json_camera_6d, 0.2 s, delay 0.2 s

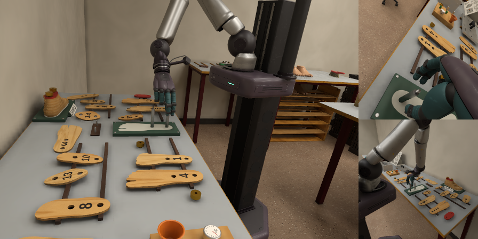R -41 -37 916, -3 94 34, 23 34 -91, 46, tips 15 17 125, 24 78 126, 6 78 126, -10 40 66, -22 39 60. Base. Camera 378, 10 -93 -35
{"arm": {"position": [-0.041, -0.037, 0.916], "rotation": [0.973, -0.046, 0.224, 0.226, 0.337, -0.914], "gripper": 0.046, "thumb": [0.015, 0.017, 0.125], "index": [0.024, 0.078, 0.126], "middle": [0.006, 0.078, 0.126], "ring": [-0.010, 0.040, 0.066], "little": [-0.022, 0.039, 0.060]}, "base": [0.000, 0.000, 0.000]}

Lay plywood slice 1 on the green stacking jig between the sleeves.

{"arm": {"position": [-0.031, -0.048, 0.812], "rotation": [0.979, -0.014, 0.202, 0.194, 0.348, -0.917], "gripper": 0.059, "thumb": [0.015, 0.010, 0.125], "index": [0.024, 0.083, 0.126], "middle": [0.006, 0.084, 0.125], "ring": [-0.010, 0.040, 0.066], "little": [-0.021, 0.039, 0.060]}, "base": [0.000, 0.000, 0.000]}
